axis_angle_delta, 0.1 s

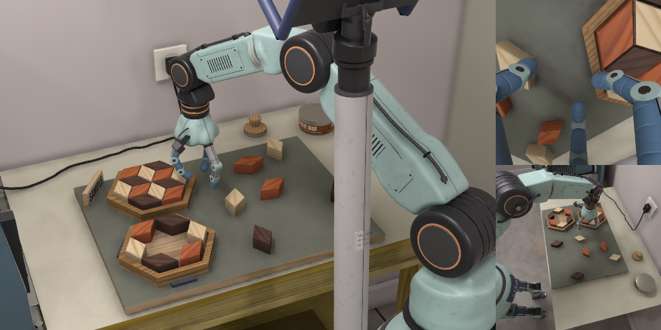R 542 297 92, -2 0 -100, 93 36 -2, 54, tips 0 -56 147, 21 13 146, -22 13 146. Base. Camera -928 630 1111, 80 -24 -55, -30 -96 -1

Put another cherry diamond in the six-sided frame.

position: 2.8 -4.1 0.0; rotation: -0.02 -0.16 0.99 4.0; gripper: 5.5; thumb: 0.0 0.0 0.0; index: 0.0 0.0 0.0; middle: 0.0 0.0 0.0
base: 0.0 0.0 0.0
